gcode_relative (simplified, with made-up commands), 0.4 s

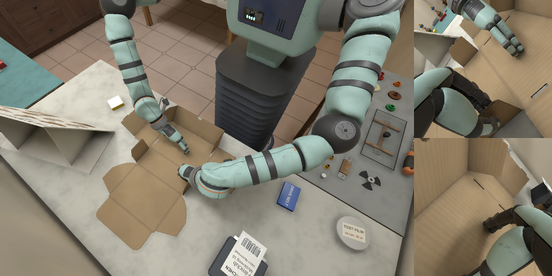R 450 -97 12, 1 2 -100, 6 100 2, 81, tips 14 -11 103, 17 89 104, 4 88 103. L 539 45 60, 2 0 -100, -9 100 0, 11, tips 13 -24 104, 18 -47 105, 4 -49 105. Base. Camera 660 216 684, -39 -31 -87, -59 80 -2

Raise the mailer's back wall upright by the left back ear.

T2 G91 G1 X0.0 Y0.0 Z0.0 A0.0 B0.0 C0.0 S0.0
T2 M100 (thumb) 0.1 -5.5 0.1
T2 M100 (index) 0.0 2.7 0.1
T2 M100 (middle) 0.0 4.2 0.1
